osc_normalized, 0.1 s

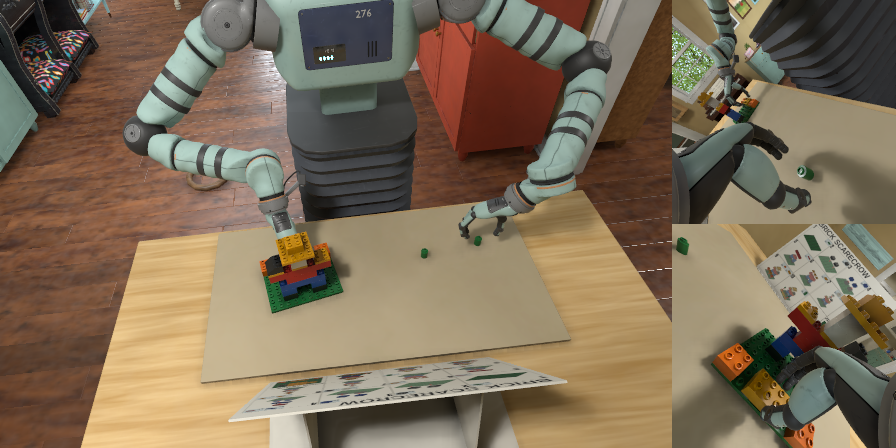R 353 -171 826, 0 0 -100, 97 23 0, 32, tips 13 15 104, 17 60 105, 3 60 105. L 359 252 834, 0 0 -100, 16 99 0, 51, tips 12 -7 104, 17 -71 105, 3 -71 105. Base. Camera 965 -72 1594, -67 0 -75, 9 99 -8

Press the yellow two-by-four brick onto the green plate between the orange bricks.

[-0.001, 0.003, 0.025, 0.001, 0.000, -0.012, -0.01, 0.000, 0.007, 0.000, 0.000, 0.000, 0.000, 0.000, 0.000, 0.000, 0.000, 0.000, 0.000, 0.000, 0.000, 0.000, -0.28, 0.000, 0.000, 0.000, 0.000, 0.000, 0.000, 0.000, 0.000, 0.000, 0.000, 0.000, 0.000]
